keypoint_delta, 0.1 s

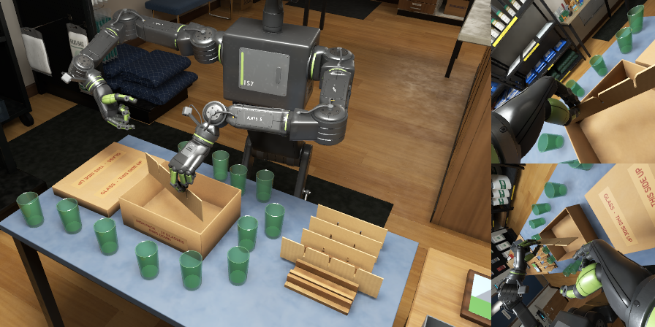R -325 683 1159, 95 0 -33, -11 94 -31, 43, tips 15 7 125, 15 87 125, 6 44 75, -10 40 66, -22 39 59. L -150 780 941, -5 100 -4, 70 6 72, 0, tips 14 -38 124, 24 -51 125, 6 -53 125, -10 -43 56, -22 -42 51. Base. Camera 981, 2 60 80, 100 -3 0

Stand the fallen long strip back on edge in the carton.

R500500500500504499501496501t500500500i500500499m500500500r500500501l500500500 L505509500497500500492498492t502490496i499505498m500504498r500501500l501500501 B500500500
